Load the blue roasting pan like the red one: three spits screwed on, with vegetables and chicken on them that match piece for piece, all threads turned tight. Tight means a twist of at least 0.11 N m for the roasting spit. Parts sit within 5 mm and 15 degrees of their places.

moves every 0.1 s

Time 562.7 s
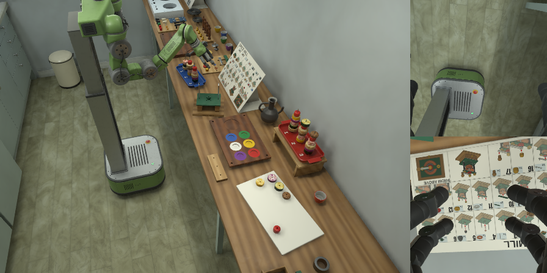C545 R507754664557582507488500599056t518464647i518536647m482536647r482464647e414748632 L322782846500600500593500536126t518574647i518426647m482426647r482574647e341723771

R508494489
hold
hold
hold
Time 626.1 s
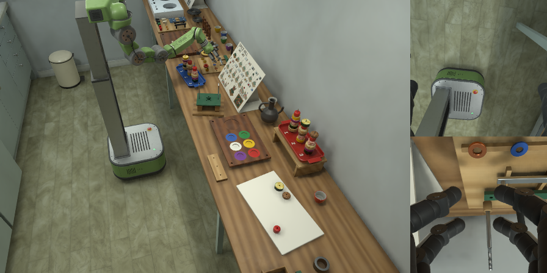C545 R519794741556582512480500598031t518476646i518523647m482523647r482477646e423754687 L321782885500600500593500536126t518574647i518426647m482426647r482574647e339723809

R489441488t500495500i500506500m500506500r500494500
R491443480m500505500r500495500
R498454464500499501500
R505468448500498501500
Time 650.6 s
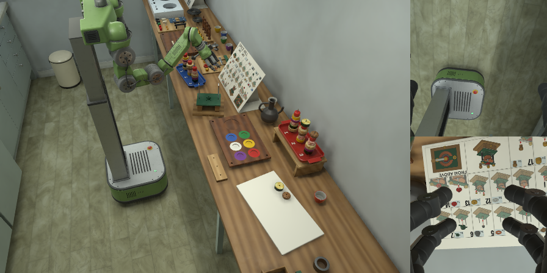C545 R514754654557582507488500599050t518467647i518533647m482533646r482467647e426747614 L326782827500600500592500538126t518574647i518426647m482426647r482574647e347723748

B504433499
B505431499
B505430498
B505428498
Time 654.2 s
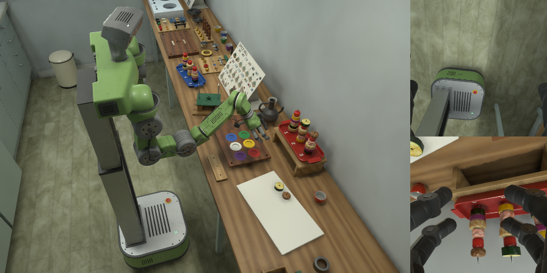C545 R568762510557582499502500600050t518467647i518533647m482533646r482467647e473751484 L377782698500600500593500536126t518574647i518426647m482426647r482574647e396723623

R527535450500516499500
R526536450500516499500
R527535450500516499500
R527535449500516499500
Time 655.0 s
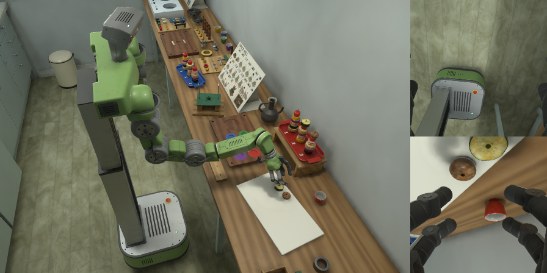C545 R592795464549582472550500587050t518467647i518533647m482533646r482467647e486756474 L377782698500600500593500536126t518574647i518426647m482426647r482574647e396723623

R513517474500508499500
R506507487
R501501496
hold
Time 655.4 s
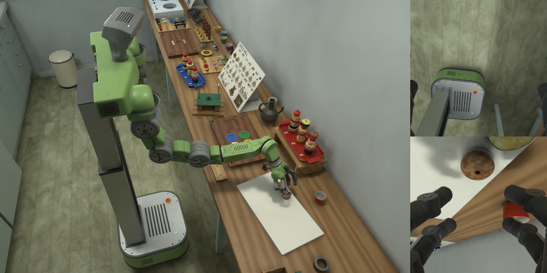C545 R596800457548582468556500583050t518467647i518533647m482533646r482467647e489755472 L377782698500600500593500536126t518574647i518426647m482426647r482574647e396723624

hold
R504511496500501500500
R508523493t500503500i500497500m500498500r500503500
R507528494t500508500i500491500m500492500r500508500
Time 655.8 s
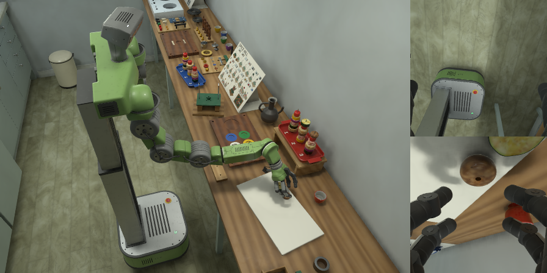C545 R597803457547582467556500583050t518467647i518533647m482533646r482467647e491756472 L377782698500600500593500536126t518574647i518426647m482426647r482574647e396723623

R503525497t500512500i500488500m500489500r500512500
R499515499t500501500i500498500m500499500r500502500
Rt500504499i500493498m500495499r500505499
Rt500503499i500494498m500498499r500502499
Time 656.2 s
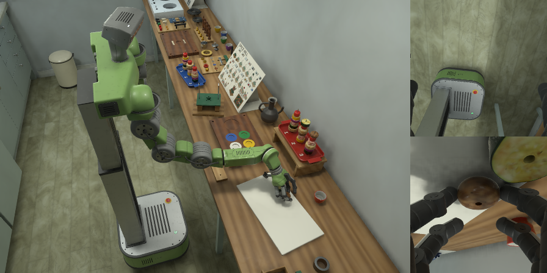C545 R598812456547582467556500583038t518473647i518527647m482526646r482476647e492757472 L377782698500600500593500536126t518574647i518426647m482426647r482574647e396723624

Rt500505499i500494499m500496500r500504499
Ri500494499m500498500
hold
R500497498
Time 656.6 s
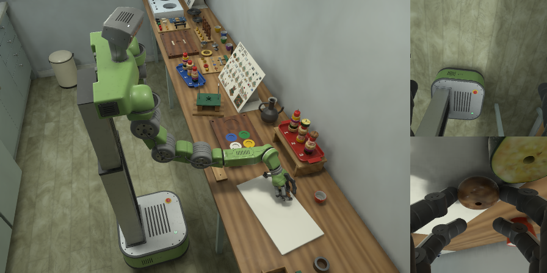C545 R598812456547582468556500583036t518474647i518526647m482523646r482479646e492757472 L377782698500600500593500536126t518574647i518426647m482426647r482574647e396723624

R499486499
R497474503500499500500
R489465517500495500500
R479462533500491500500
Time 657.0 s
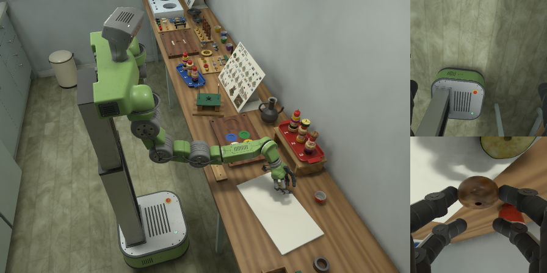C545 R596800461549582470552500585036t518474647i518526647m482522646r482479646e489756473 L377782698500600500593500536126t518574647i518426647m482426647r482574647e396723624

R472464544500489500500
R470467550500488500500
R469468551501487501500
R469469551501487501500t500505498i500493498m500498499r500502499
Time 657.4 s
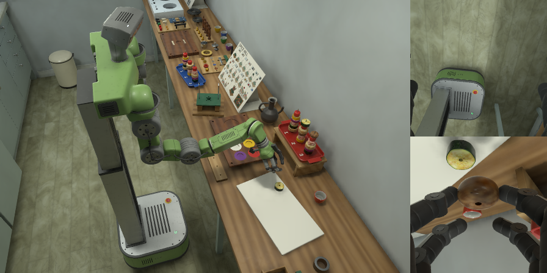C545 R583785483554582480535500594036t518474647i518526647m482522646r482479646e479757478 L377782699500600500593500536126t518574647i518426647m482426647r482574647e396723623

R469470551500486501500t500507498i500491498m500497499r500503499e483498512
R469470551500486501500e487498513
R469469552501487501500t500506499
R469468553501487500500
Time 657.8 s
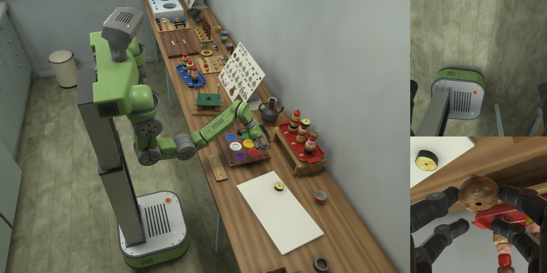C545 R570772506557582491516500599035t518475647i518526647m482520645r482482645e472756483 L377782698500600500593500536126t518574647i518426647m482426647r482574647e396723623

R468468552500487500500
R468469551500487501500
R469470550500487501500
R472472547501487501500
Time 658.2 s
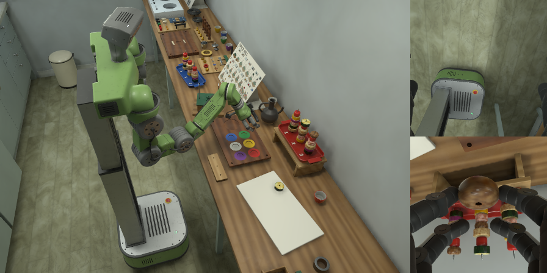C545 R559760526558582500499501600035t518475647i518526647m482520645r482482645e469751490 L377782698500600500593500536126t518574647i518426647m482426647r482574647e396723623

R478478536501490501500
R485485524501494501500
R492492511500497500500t500505499i500493499
R497497502500498500500m500501501r500499501
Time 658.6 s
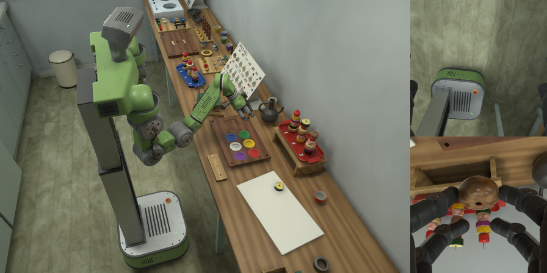C545 R552754539557582506489501599035t518475647i518526647m482520645r482482645e468747494 L377782698500600500593500536126t518574647i518426647m482426647r482574647e396723623

hold
Rt500504499i500493498
hold
B500503500
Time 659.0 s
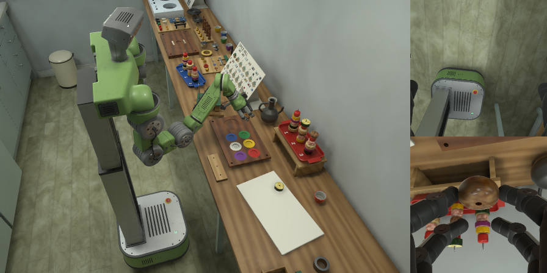C545 R552754539557582507488500599035t518475647i518526647m482521646r482481646e468747494 L377782698500600500593500536126t518574647i518426647m482426647r482574647e396723623

B499508500
B499513500
B498518500
B498524500
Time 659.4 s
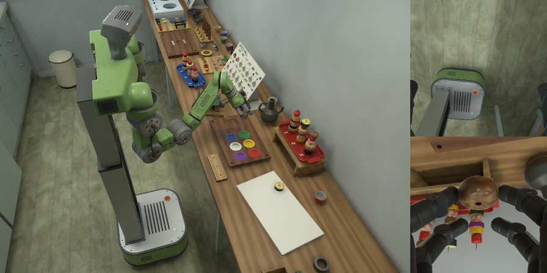C545 R550754544557582507488500599035t518475647i518526647m482521646r482481646e466747499 L375781704500600500593500536126t518574647i518426647m482426647r482574647e394723628

B497529500
B497533501
B497537501
B496541500
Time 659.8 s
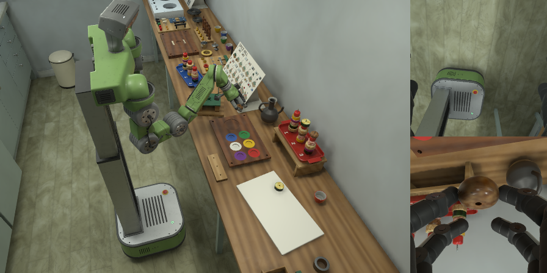C545 R545754557557582507488500599035t518475647i518526647m482521646r482481646e461747512 L370782716500600500593500537126t518574647i518426647m482426647r482574647e389723642

B496545500
B496549500
B495551501
B495554501
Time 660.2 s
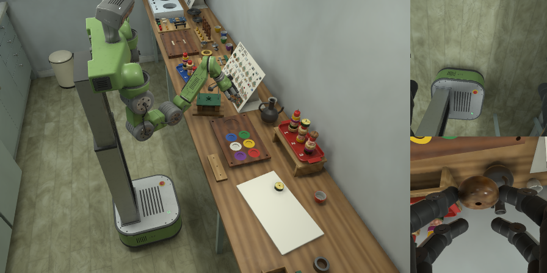C545 R537754579557582507488500599035t518475647i518526647m482521646r482481646e454747532 L361782739500600500593500537126t518574647i518426647m482426647r482574647e381723661

B495556501
B495557500
B494558500
B494559500
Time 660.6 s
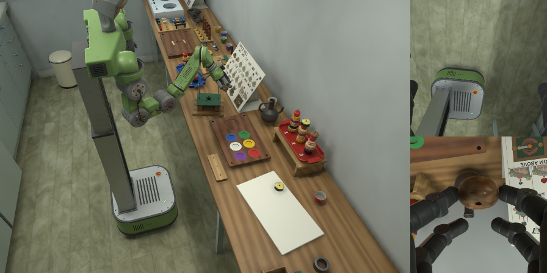C545 R528754603557582507488500599035t518475647i518526647m482521646r482481646e444747555 L351782762500600500593500537126t518574647i518426647m482426647r482574647e372723684

B495559501
B495558501
B495557501
B495555500
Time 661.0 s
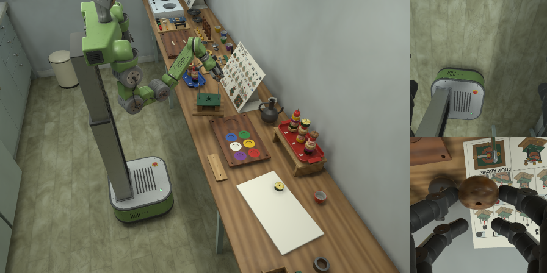C545 R518754627557582507488500599035t518475647i518526647m482521646r482481646e435747579 L342782786500600500593500537126t518574647i518426647m482426647r482574647e362723708

B495553500
B495551500
B495549501
B496545501
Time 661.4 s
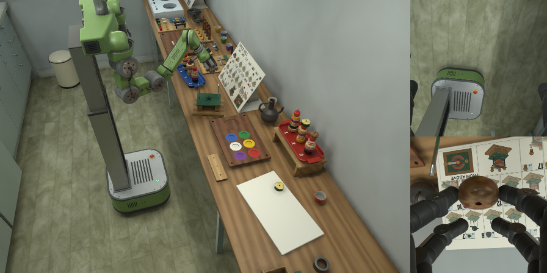C545 R510754648557582507487500599035t518475647i518526647m482521646r482481646e427747600 L333782806500600500593500537126t518574647i518426647m482426647r482574647e354723729

B496542501
B497537500
B497533500
B497528500
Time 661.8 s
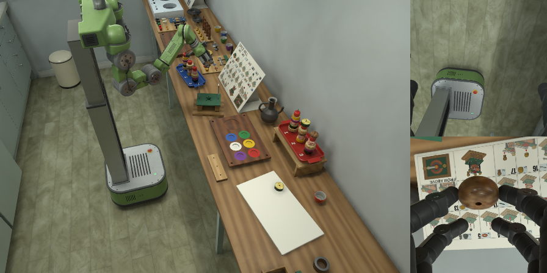C545 R505754661557582507487500599035t518475647i518526647m482521646r482481646e421747616 L328782820500600500593500537126t518574647i518426647m482426647r482574647e348723744

B498523500
B499518500
B499513500
B499508500
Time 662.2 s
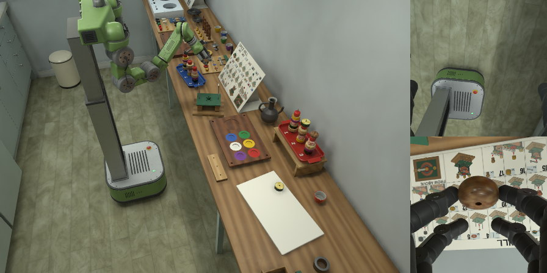C545 R502754669557582507487500599035t518475647i518526647m482521646r482481646e418747623 L325782828500600500593500537126t518574647i518426647m482426647r482574647e345723752

hold
hold
hold
hold
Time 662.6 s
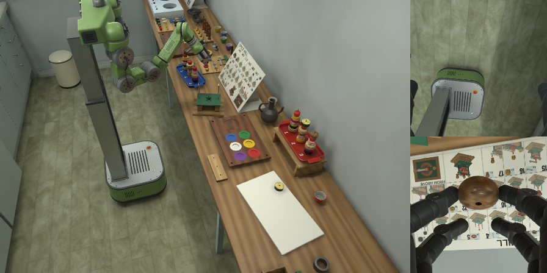C545 R502754669557582507487500599035t518475647i518526647m482521646r482481646e418747624 L325781827500600500593500537126t518574647i518426647m482426647r482574647e344723753

hold
hold
hold
hold
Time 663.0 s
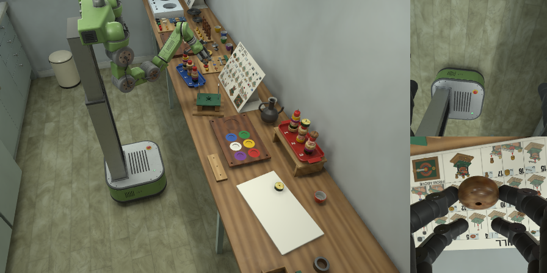C545 R501754670557582507487500599035t518475647i518526647m482521646r482481646e418747624 L325782828500600500593500537126t518574647i518426647m482426647r482574647e344723753

hold
R493505508500496500500
R486511521500492500500
R478518535500487500500
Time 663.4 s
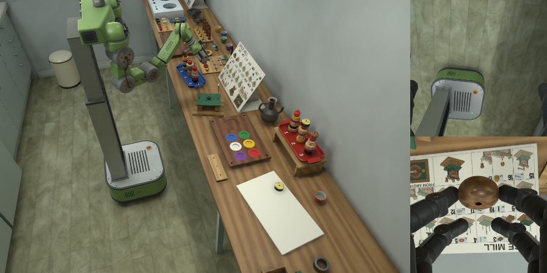C545 R499756674556582510482500598035t518475647i518526647m482521646r482481646e416748625 L325782828500600500593500537126t518574647i518426647m482426647r482574647e344723753

R472522545500484500500
R469523549501485500500
R470521547501488500500
R476516536500492500500
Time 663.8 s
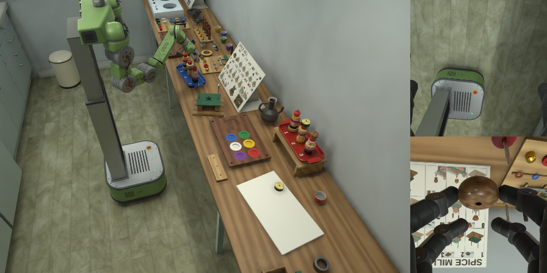C545 R486767697553582522460501592035t518475647i518526647m482521646r482481646e411752629 L325782828500600500593500537126t518574647i518426647m482426647r482574647e344723753

R484510524
R492504511t500505499
R497500503
hold
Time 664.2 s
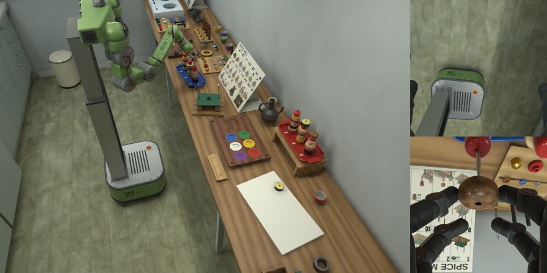C545 R483769702552582523459501591035t518475647i518526647m482521646r482481646e410752631 L325782828500600500593500537126t518574647i518426647m482426647r482574647e344723753

R499499498501500500500
hold
hold
R499504498
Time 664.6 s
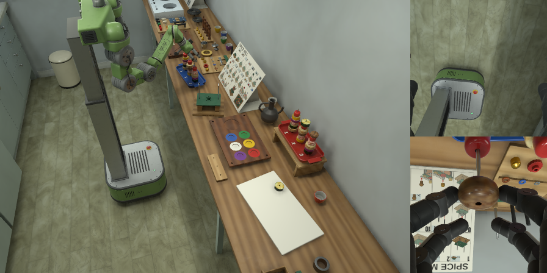C545 R483769702552582524459500591035t518475647i518526647m482521646r482481646e410752631 L325782828500600500593500537126t518574647i518426647m482426647r482574647e344723753

R499509498
R499511498
R499511498
R499515498
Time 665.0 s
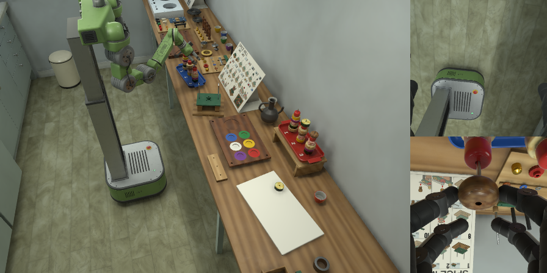C545 R482774702552582524459500591035t518475647i518526647m482521646r482481646e409754630 L325782828500600500593500537126t518574647i518426647m482426647r482574647e344723753

R499518499
R499517499
R499514498t500503499i500495499
R499507498t500501500i500498500
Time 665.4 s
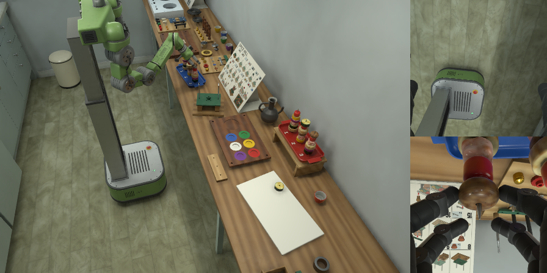C545 R483781702552582523459500591036t518475647i518526647m482521646r482481646e408757628 L325782828500600500593500537126t518574647i518426647m482426647r482574647e344723753

Rt500499500i500501500m500501500r500499500
R499500499t500499500i500501500m500502500r500498500
Rt500498500i500502500m500503500r500497500
Rt500498500i500502500m500503500r500497500
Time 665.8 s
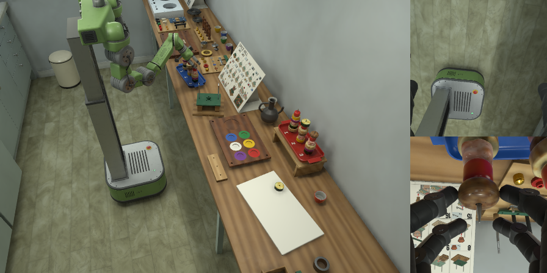C545 R482781702552582523459500591039t518473647i518528647m482522646r482479646e408758628 L325782828500600500593500537126t518574647i518426647m482426647r482574647e344723753

Rt500495499i500505499m500507500r500492500
Rt500495500i500505500m500508501r500490501
Rt500496500i500503500m500507501
Ri500501500
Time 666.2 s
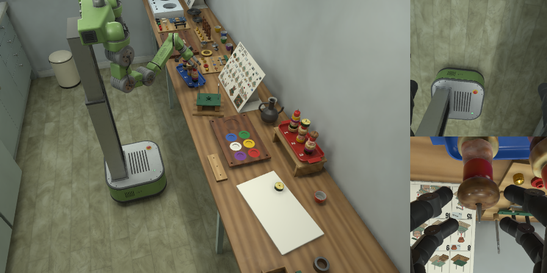C545 R482781702552582523459500591049t518468647i518533647m482531647r482469647e408758628 L325782828500600500593500537126t518574647i518426647m482426647r482574647e344723753

Rm500502500r500498500
hold
Rr500499500
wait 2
R493492495
R486482492t500498500i500502500m500503500r500497500
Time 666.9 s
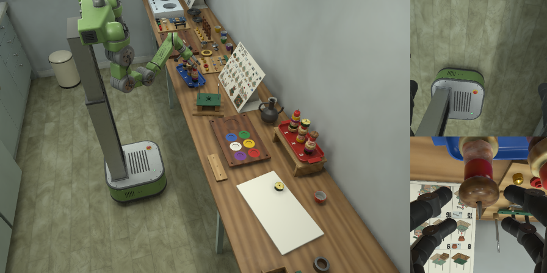C545 R481779701552582524459500591050t518467647i518533647m482532647r482468647e408757628 L325782828500600500593500537126t518574647i518426647m482426647r482574647e344723753

R484467488t500497500i500503500
R488458484m500503500r500497500
R506464472
R526475461
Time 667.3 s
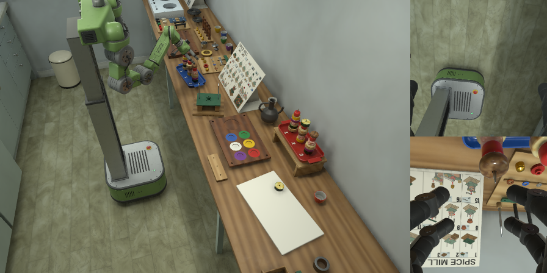C545 R480764692553582524459500591055t518465647i518535647m482535647r482465647e407753625 L324782828500600500593500537126t518574647i518426647m482426647r482574647e344723753

R536482455
R538485454
R538487454
R538487455500499500500
